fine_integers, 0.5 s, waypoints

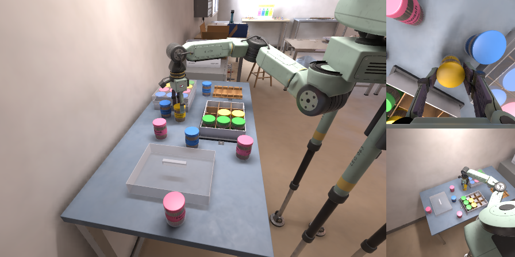R 758 -100 74, 0 0 -100, 60 -80 0, 54. Base. Camera 526 656 506, 18 -80 -58, -98 -21 -1
75771,-9989,7422,-29818,-9871,-20,5410,0,0,0

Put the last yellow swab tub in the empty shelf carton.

74853,-9803,16257,-29690,-10254,-31,5219,6,-1,1
